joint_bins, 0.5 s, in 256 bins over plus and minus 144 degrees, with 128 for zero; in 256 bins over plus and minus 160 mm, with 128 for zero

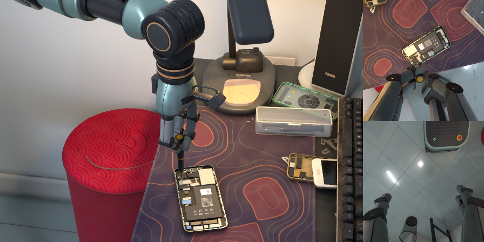R joints 4 0 104 0 -108 -90, 432 -237 65, 0 0 -100, 0 100 0, 126, tips 0 -75 146, 12 74 147, -12 74 147. L joints 21 44 69 41 -95 102, 484 563 117, 0 0 -100, 46 -89 0, 0, tips 0 6 145, 12 -5 146, -12 -4 146. Torso joints 750. Camera 1127 124 826, -63 44 -65, 58 81 -1

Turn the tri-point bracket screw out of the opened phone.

128 128 128 128 128 128 255 128 128 128 128 128 128 128 128 128 129 128 126 127 128 153 0 128 128 128 128 128 128 128 128 128 128
